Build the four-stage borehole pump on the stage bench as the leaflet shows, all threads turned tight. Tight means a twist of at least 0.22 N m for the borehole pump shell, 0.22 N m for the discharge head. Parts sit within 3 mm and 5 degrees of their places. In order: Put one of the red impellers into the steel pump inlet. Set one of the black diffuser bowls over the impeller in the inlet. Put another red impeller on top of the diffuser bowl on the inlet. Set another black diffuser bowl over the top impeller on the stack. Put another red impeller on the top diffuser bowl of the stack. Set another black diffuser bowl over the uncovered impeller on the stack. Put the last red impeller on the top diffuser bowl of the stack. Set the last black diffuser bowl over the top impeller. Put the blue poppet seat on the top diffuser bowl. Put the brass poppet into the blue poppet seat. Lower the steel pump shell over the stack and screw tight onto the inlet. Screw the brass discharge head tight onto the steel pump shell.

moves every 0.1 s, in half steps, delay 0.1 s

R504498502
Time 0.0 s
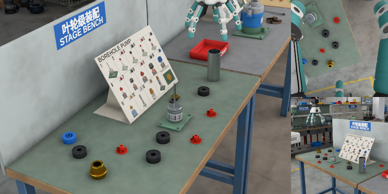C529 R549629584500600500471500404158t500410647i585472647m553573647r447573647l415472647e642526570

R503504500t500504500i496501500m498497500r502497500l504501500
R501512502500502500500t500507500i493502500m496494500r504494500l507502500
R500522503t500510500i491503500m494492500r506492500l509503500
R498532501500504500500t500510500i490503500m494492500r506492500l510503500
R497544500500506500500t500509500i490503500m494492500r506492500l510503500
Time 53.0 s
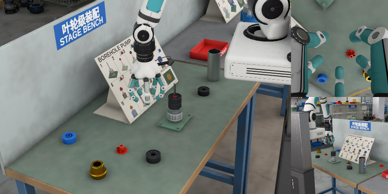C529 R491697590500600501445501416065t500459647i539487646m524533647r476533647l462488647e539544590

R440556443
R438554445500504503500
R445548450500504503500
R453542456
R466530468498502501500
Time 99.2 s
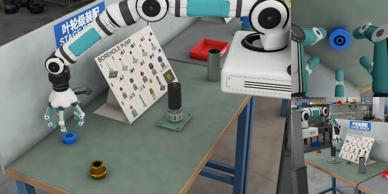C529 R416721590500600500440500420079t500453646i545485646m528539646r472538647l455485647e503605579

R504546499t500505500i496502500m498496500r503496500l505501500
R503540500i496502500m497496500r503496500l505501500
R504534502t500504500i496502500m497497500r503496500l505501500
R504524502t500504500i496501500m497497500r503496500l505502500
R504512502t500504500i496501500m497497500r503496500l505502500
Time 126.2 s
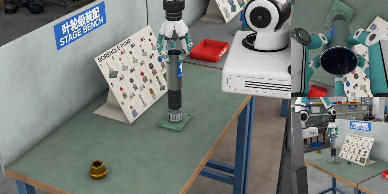C529 R520670617499600500441499581053t500464646i533489646m520527646r480527646l467489646e571526582

R503556500500500500500
R503554500
R502550499
R502538499
R502526499
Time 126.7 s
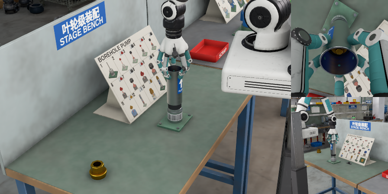C529 R519686617499600500441500581053t500464646i533489646m520527646r480527646l467489646e558533591

R503518500
R503516500
hold
hold
R502498499
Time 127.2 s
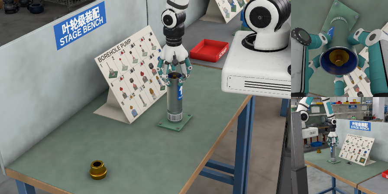C529 R519692617499600500441500581053t500464646i533489646m520527646r480527646l467489646e553536594

hold
R502498499500506500500
R502498499500530500500
R502498499498558501500
R502498499498582501500
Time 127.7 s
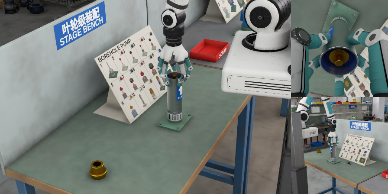C529 R519692617500600500455500589053t500464646i533489646m520527646r480527646l466489646e553536594

R502498499500596500500
R500498500500600500500
R500498500498602501500
R500498500498602501500
R500498500500602500500
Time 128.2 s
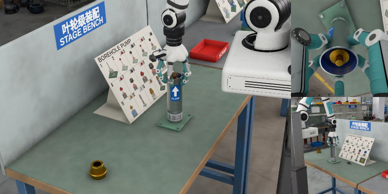C529 R520692617500600500542500591053t500464646i533489646m520527646r480527646l466489646e553536595

R499498498500602500500
R499498498498602501500
R498498501500604503500
R497498500500604500500
R497498500500602500500
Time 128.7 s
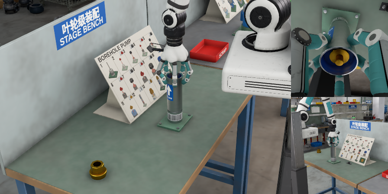C529 R520692616499600500599501517053t500464646i533489646m520527646r480527646l466489646e553536595

R498498501500594500500
R498496501501560502500
hold
hold
hold
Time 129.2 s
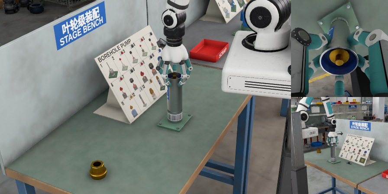C529 R520692616500600500593500463054t500464646i533489646m520528646r480528646l466489646e553536594

R497498503t500508497i490503496m493490495r506490496l511504496
Rt500501500i499500500m500499500r500499500l501500500
Rt500499500i501500500m501500500r500501500l499500500
Rt500499500
R500498500t500499500i500499500m500500499r500499500l500499500
R503498500500496500500t500498500i501499500r499499500l499499500
R503498500500470500500t500495500i504498500m502503500r497503500l495498500
R503500500500440500500t500495500i505498500m504506500r495505499l494498500
R503500500500416500500l496499500
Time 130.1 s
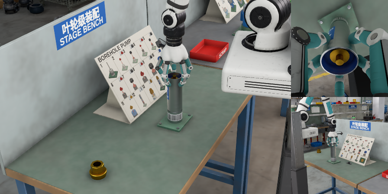C529 R520692616500600500596500472060t500461646i536488646m522530646r478530647l463488646e553536594

R503498500500402500500m502503500r498503500
R502498499500396500500i501500500
R502498499498396501500
R503498500498396501500
R504498502501396502500
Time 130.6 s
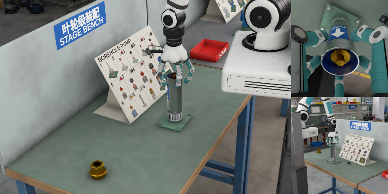C529 R520692616500600500581500558070t500457646i540487646m525535646r474535646l460487646e553536594

R503500500501396502500
R502500499500394500500
R503498500500394500500
R501498502500396500500
R501498502501396502500
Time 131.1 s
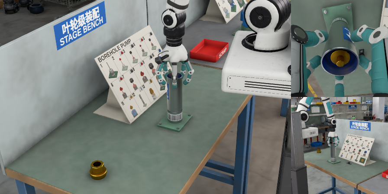C529 R520692616499600500495500600070t500457646i541487646m525535646r474535646l460487646e553536594

R503500500501396502500
R503498500500396500500
R503498500500396500500
R503498500500396500500
R503500500501396502500
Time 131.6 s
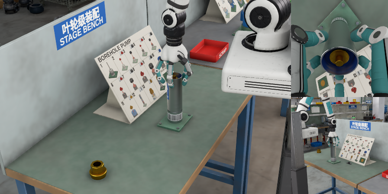C529 R520692616499600500413499550070t500457646i541487646m525535646r474535646l460487646e553536595

R502500499501396502500
R502498499502396499500
R503498500502396499500
R501498502500396500500
R503498500500396500500
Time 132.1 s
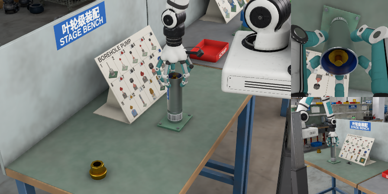C529 R520692616500600500411500455070t500457646i541487646m525535646r474535646l460487646e553536594

R503498500501394502500
R503500500501394502500
R503500500500396500500
R503498500500396500500
R501498502501396502500
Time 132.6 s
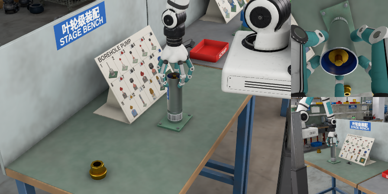C529 R520692616500600500490500401070t500457646i541487646m525535646r474535646l460487646e553536594

R503498500501396502500
R503498500500404500500
R502498499500440500500
hold
R503500500500496500500
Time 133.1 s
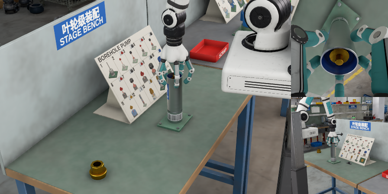C529 R520692616499600500568500427070t500457646i541487646m525535646r474535646l460487646e553536594

R503500500500500500500
Rt500501500i499501500m499499500r501499500l501500500
Rt500504500i496502500m497496500r503496500l504501500
R501500502
Rt500504500i496501500m497496500r503496500l504501500
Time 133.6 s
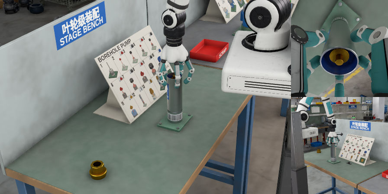C529 R520692616499600500569500428068t500458646i540487646m524534646r475534646l461487646e553536594

Rt500504500i496501500m497496500r503496500l504501500
Rt500504500i496501500m497496500r503496500l504501500
Rt500504500i496501500m497496500r503496500l504502500
Rt500500501i499500500m499499500r501499500l501500500
Rt500506498i491503497m494492497r506492497l509503497
Rt500512495i483506493m489485493r511485493l517506493
Rt500517493i477507490m486480489r514481489l523508490
Rl522507490
